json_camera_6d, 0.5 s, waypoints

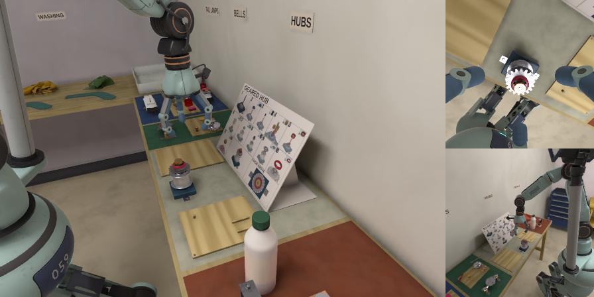R -96 -62 751, 6 87 49, 32 45 -84, 80, tips 0 -48 146, 42 24 146, -42 24 146. Base. Camera 490, -6 -87 -48
{"arm": {"position": [-0.096, -0.062, 0.751], "rotation": [0.945, -0.206, 0.255, 0.322, 0.445, -0.835], "gripper": 0.080, "thumb": [0.000, -0.048, 0.146], "index": [0.042, 0.024, 0.146], "middle": [-0.042, 0.024, 0.146]}, "base": [0.000, 0.000, 0.000]}

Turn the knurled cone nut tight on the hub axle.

{"arm": {"position": [-0.095, -0.067, 0.750], "rotation": [0.945, -0.204, 0.255, 0.321, 0.446, -0.836], "gripper": 0.099, "thumb": [0.000, -0.058, 0.147], "index": [0.050, 0.029, 0.147], "middle": [-0.050, 0.029, 0.147]}, "base": [0.000, 0.000, 0.000]}
